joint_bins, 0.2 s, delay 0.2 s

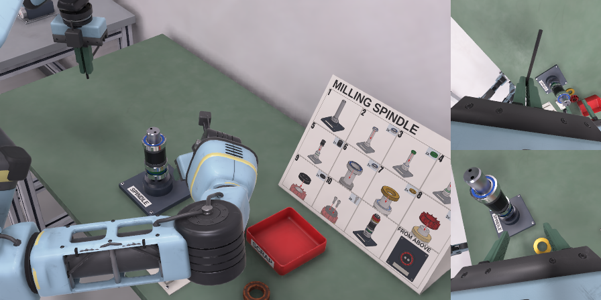R joints 126 40 -110 96 -65 39 -33, 571 -90 124, 16 62 -77, 97 -25 0, 71. L joints 146 43 -103 102 111 -92 98, 496 216 272, 1 0 -100, 66 -75 1, 4. Torso joints 387. Base. Camera -9 -892 1006, 49 59 -64, 77 -64 1

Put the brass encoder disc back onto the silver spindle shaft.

112 126 131 115 129 124 112 164 128 128 128 128 128 128 128 0 128 128 128 128
